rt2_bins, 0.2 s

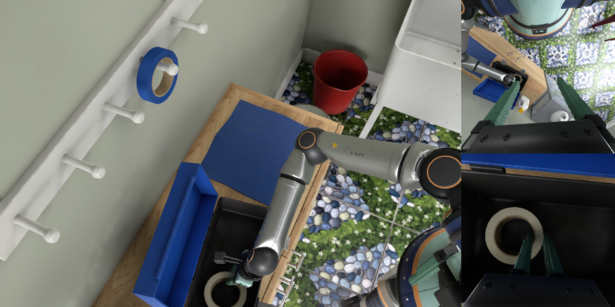R 473 -299 23, 28 -19 -94, -57 -82 -1, 20. L 284 -20 615, 0 0 -100, 0 100 0, 80. Camera 568 -1 1208, -16 -48 -86, -95 33 -1

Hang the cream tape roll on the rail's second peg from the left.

0 128 128 128 128 128 128 254 128 128 128 128 128 128 0
